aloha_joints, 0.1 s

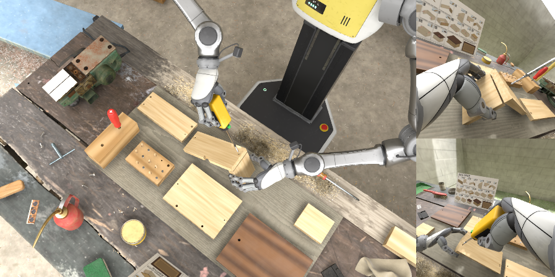R joints 84 67 -103 131 19 -40 128, 579 -76 1092, 1 51 -86, 100 6 5, 35, tips 14 25 134, 26 76 136, 7 76 135, -11 46 60. L joints 22 39 -58 93 -26 -6 141, 598 41 884, 7 -90 -44, -100 -6 -3, 83, tips 10 0 134, 26 -99 136, 7 -100 135, -11 -100 131. Torso joints 811. Base. Camera 999 182 2055, -33 -23 -92, -61 79 2
[0.391, 0.687, -1.015, 1.615, -0.453, -0.105, 2.459, 0.80, 0.010, 0.000, 0.134, 0.026, -0.099, 0.136, 0.007, -0.100, 0.135, -0.011, -0.100, 0.131, 1.471, 1.171, -1.804, 2.292, 0.329, -0.697, 2.238, 0.34, 0.014, 0.025, 0.134, 0.026, 0.076, 0.136, 0.007, 0.076, 0.135, -0.011, 0.046, 0.060, 0.811, 0.000, 0.000, 0.000]

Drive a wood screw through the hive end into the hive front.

[0.387, 0.684, -1.011, 1.614, -0.455, -0.102, 2.456, 0.66, 0.008, -0.047, 0.128, 0.024, -0.073, 0.135, 0.006, -0.086, 0.134, -0.011, -0.093, 0.132, 1.474, 1.173, -1.805, 2.293, 0.331, -0.697, 2.238, 0.20, 0.013, 0.068, 0.116, 0.023, 0.052, 0.128, 0.006, 0.054, 0.127, -0.011, 0.046, 0.061, 0.811, 0.000, 0.000, 0.000]
